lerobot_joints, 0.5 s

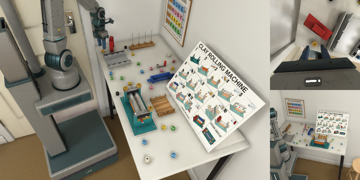R joints -42 8 -12 134 3 37 13, 348 171 53, 0 0 -100, 25 -97 0, 39. Torso joints 432. Camera 25 -932 796, 32 62 -72, 89 -46 0
{"j1.pos": -42.0, "j2.pos": 8.5, "j3.pos": -11.9, "j4.pos": 134.5, "j5.pos": 2.7, "j6.pos": 37.1, "j7.pos": 13.4, "grip.pos": 35, "t1.pos": 431.6}

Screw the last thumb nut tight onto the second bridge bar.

{"j1.pos": -41.8, "j2.pos": 13.8, "j3.pos": -12.3, "j4.pos": 135.9, "j5.pos": 6.1, "j6.pos": 30.9, "j7.pos": 9.4, "grip.pos": 35, "t1.pos": 431.8}
